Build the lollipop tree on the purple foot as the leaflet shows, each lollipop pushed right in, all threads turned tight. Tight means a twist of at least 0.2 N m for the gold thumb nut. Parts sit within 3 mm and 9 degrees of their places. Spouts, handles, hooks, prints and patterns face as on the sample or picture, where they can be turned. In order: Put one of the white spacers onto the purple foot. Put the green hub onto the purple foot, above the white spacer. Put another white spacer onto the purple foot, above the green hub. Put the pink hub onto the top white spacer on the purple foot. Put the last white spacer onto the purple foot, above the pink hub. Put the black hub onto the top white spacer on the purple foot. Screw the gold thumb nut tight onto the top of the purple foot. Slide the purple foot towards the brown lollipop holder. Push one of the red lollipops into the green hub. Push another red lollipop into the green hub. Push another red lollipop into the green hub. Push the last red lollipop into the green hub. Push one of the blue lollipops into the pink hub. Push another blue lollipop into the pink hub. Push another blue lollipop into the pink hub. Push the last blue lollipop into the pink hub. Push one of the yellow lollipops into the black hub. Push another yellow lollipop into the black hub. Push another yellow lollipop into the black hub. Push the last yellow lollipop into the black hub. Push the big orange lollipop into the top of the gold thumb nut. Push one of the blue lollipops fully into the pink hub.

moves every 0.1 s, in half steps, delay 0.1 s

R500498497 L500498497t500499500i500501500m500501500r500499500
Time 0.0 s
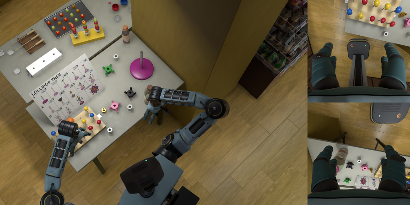C568 R513914399500600500442500419112t519434631i519566631m481566631r481434631e580832372 L417896350500600500558500581112t519566631i519434631m481434631r481566631e406852275

L506502502502496501500t500488500i500512500m500512500r500488500
L514506508503492500500
L531516522508476499500t500489500i500511500m500511500r500489500
L550530537516458500500t500489500i500511500m500511500r500489500
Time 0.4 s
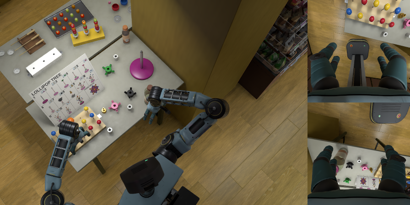C568 R513914399500600500442500419112t519434631i519566631m481566631r481434631e580832372 L418896351500600501556499583095t519555631i519444631m481444631r481556631e406852275

L567544550525436497500t500489500i500511500m500511500r500489500
L577554558532416495500t500489500i500511500m500511500r500489500
L574560561537402488500t500489500i500511500m500511500r500489500
L570562557540394481500t500489500i500511500m500511500r500489500
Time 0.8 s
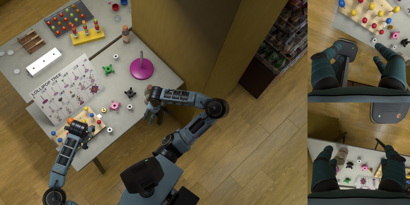C568 R513914399500600500442500419112t519434631i519566631m481566631r481434631e580832372 L429904360498599515519485597067t519541631i519457632m481457632r481543631e408855278

L563566552543392475500t500489500i500511500m500511500r500489500
L557566550545394469500t500495500i500510500m500510500r500490500
L553570546544396463500t500496500i500505500m500505500r500495500
L548572545545398459500i500502499m500502499r500498499
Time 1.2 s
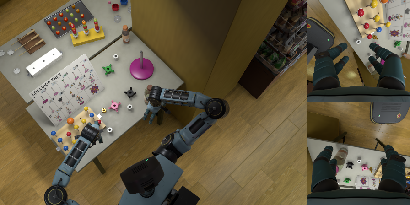C568 R513914399500600500442500419112t519434631i519566631m481566631r481434631e579832372 L437913368497594533468468589047t519532631i519468632m481468632r481532632e408858279

L544578542544400453500t500492498i500509498m500509498r500491498
L541582542545402449500t500499500i500502500m500502500r500498500
L536590541547406443500t500501500
L534600541546410437500
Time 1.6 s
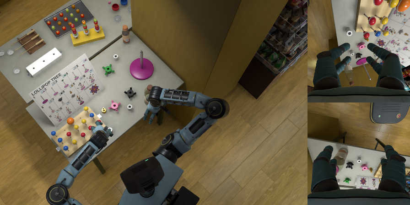C568 R513914399500600500442500419112t519434631i519566631m481566631r481434631e579832372 L443925376496585552421465550038t519527631i519472631m481473631r481528631e408866281

L528606539544418438500
L520608536540430442500i500499500m500499500
L513596528531446453500
L508576519523464467500e526586493
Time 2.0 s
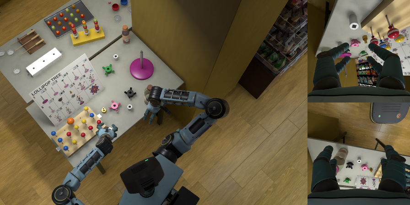C568 R513914399500600500442500419112t519434631i519566631m481566631r481434631e579832372 L447941383495573568401488505042t519529631i519471631m481471631r481529631e410884282

L503550510515480481500
hold
L500512500
hold
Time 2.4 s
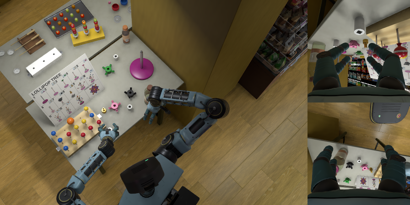C568 R513914399500600500442500419112t519434631i519566631m481566631r481434631e579832372 L448949385495568573400500493043t519529631i519471631m481471631r481529631e413895280

hold
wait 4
L501496496
hold
hold
